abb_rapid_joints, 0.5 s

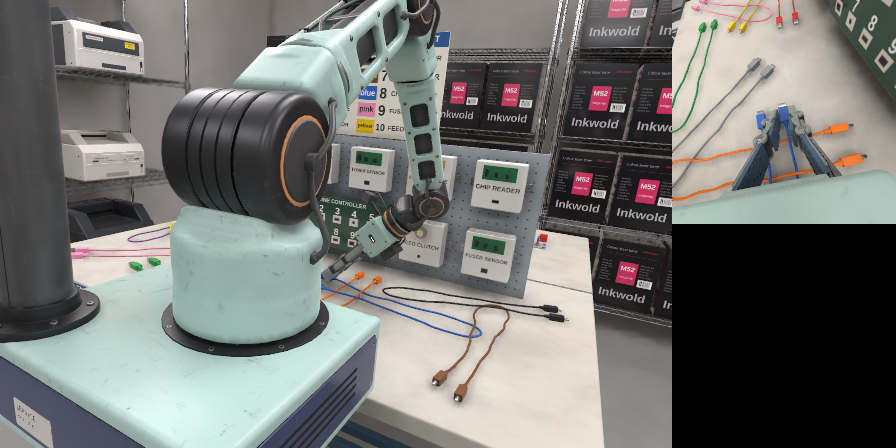R joints -3 53 -6 99 69 55 -144, 539 189 33, 2 71 -71, 100 -3 0, 15. Torso joints 417. Base. Camera -254 -241 369, 85 46 -24, 49 -87 7
MoveAbsJ [-3.3,52.8,-5.6,98.8,68.6,54.7,-143.9], vmax, fine, tool0;
g_MoveTo 14.8;
Set_torso [416.6];
Set_base [0.0,0.0,0.0];

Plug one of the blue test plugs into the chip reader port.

MoveAbsJ [-1.5,37.4,-9.3,111.9,75.0,51.8,-137.8], vmax, fine, tool0;
g_MoveTo 0.0;
Set_base [-0.2,0.1,0.0];
